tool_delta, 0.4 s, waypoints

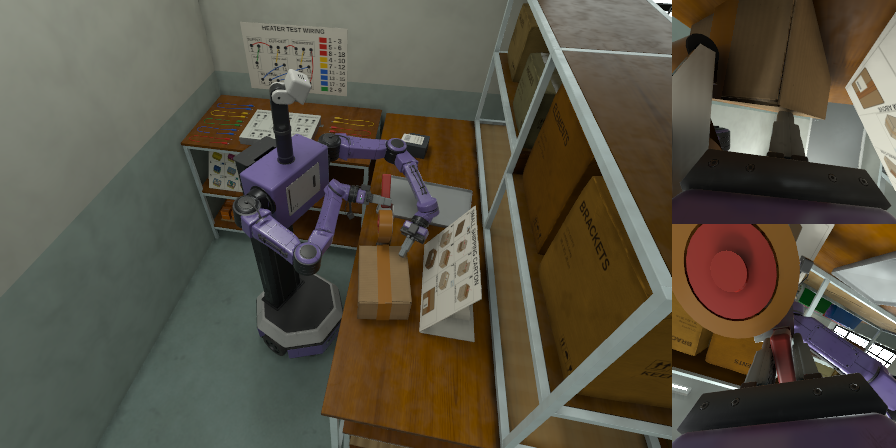R 191 1025 1107, 98 14 -16, 5 60 80, 26. L 240 1143 941, -52 46 -72, 81 0 -58, 0. Base. Camera 1276, -1 72 69, 100 1 0

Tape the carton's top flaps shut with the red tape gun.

R457427485494502508490 L492499496500502500500 B500500500
